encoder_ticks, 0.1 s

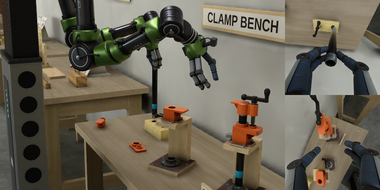R joints 52 -6 125 45 -87 100, 408 -494 415, 33 -27 -91, -84 -52 -15, 61, tips 0 -40 146, 12 38 147, -12 38 147. L joints -16 6 101 -43 -104 -81, 533 181 330, 22 1 -97, -1 100 0, 16, tips 0 16 144, 12 -18 146, -12 -15 145. Torso joints 811. Base. Camera -356 -1674 736, 39 88 -26, 91 -41 0
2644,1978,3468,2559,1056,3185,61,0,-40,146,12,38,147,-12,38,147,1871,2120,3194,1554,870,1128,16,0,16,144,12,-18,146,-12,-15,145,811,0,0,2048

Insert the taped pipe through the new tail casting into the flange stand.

2644,1978,3468,2560,1056,3185,61,0,-40,146,12,39,147,-12,39,147,1871,2121,3197,1553,867,1126,1,0,-11,129,12,9,134,-12,6,136,811,0,0,2048
